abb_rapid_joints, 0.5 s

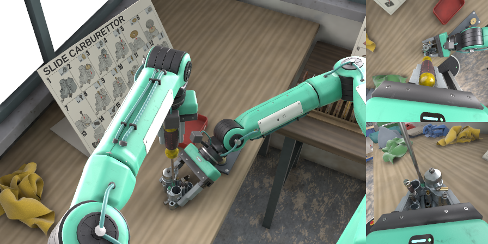R joints 73 52 -92 113 -80 21 -28, 561 -60 20, 26 85 -47, 96 -29 -1, 75. L joints 118 8 -98 82 118 -92 26, 558 -57 248, -2 2 -100, -72 -70 0, 31. Torso joints 504. Base. Camera 139 433 1053, 40 -51 -76, -79 -61 -1
T_ROB_R: MoveAbsJ [72.9,51.6,-91.6,113.3,-80.3,20.6,-28.3], vmax, fine, tool0;
T_ROB_R: g_MoveTo 75.0;
T_ROB_L: MoveAbsJ [117.7,8.0,-98.2,81.7,118.2,-91.5,26.1], vmax, fine, tool0;
T_ROB_L: g_MoveTo 30.7;
Set_torso [504.2];
Set_base [0.0,0.0,0.0];

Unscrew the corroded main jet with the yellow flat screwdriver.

T_ROB_R: MoveAbsJ [73.0,51.6,-91.7,113.4,-80.8,20.4,-28.1], vmax, fine, tool0;
T_ROB_R: g_MoveTo 65.4;
T_ROB_L: MoveAbsJ [118.1,8.2,-97.5,81.6,118.1,-92.1,27.5], vmax, fine, tool0;
T_ROB_L: g_MoveTo 0.0;
Set_base [-0.1,0.2,0.0];
